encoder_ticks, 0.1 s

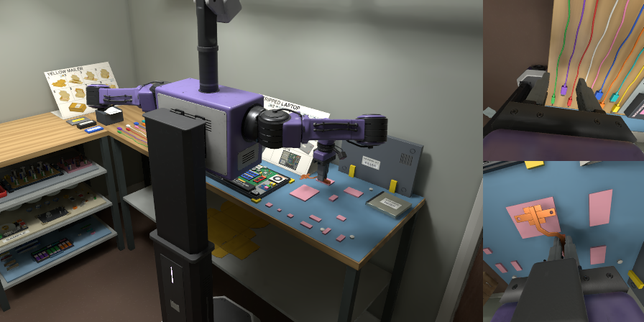R joints 94 57 65 110 -72 -82 -7, 458 -238 72, -1 0 -100, 99 -10 -1, 10. L joints 97 117 66 114 -74 -90 -70, 290 550 82, 0 0 -100, 99 -10 0, 52. Torso joints 841. Base. Camera -841 -836 840, 70 55 -45, 62 -78 1
3113,2691,2789,3300,1227,1118,1974,10,3156,3375,2798,3345,1206,1027,1254,52,841,0,0,2048

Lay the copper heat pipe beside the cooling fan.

3103,2553,2802,3288,1231,1123,2097,0,3156,3375,2798,3345,1207,1027,1253,52,841,0,0,2048
